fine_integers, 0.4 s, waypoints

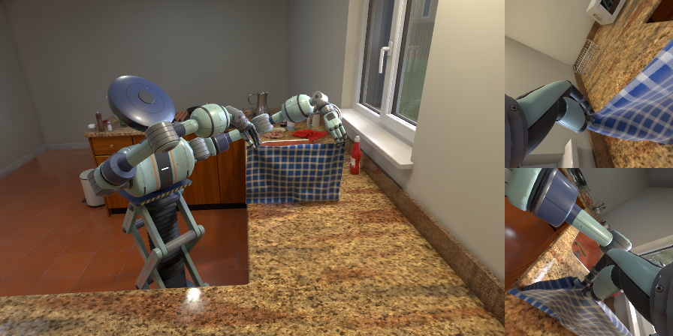R 306 356 305, 29 32 -90, -64 77 7, 0, tips 14 36 126, 22 51 126, 3 50 127, -12 47 121. L 603 598 316, 36 24 -90, -67 74 -7, 0, tips 17 -46 122, 21 -59 126, 5 -55 125, -13 -51 122. Camera 1242 -621 771, -64 66 -39, 73 68 -3
30625,35584,30478,-9074,25848,2940,0,1449,3583,12566,2233,5086,12585,291,5049,12734,-1249,4656,12147,60299,59844,31578,-9974,25115,1319,0,1692,-4577,12172,2149,-5878,12584,457,-5469,12470,-1260,-5082,12204

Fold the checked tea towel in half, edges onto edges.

33999,31346,27231,-8924,26042,3602,11,1702,5651,11837,1968,3875,12111,430,4200,12294,-1249,4653,12149,63871,55516,28409,-10779,24817,1525,0,1617,-5153,11873,2029,-4969,12223,474,-5162,12309,-1262,-5168,12205
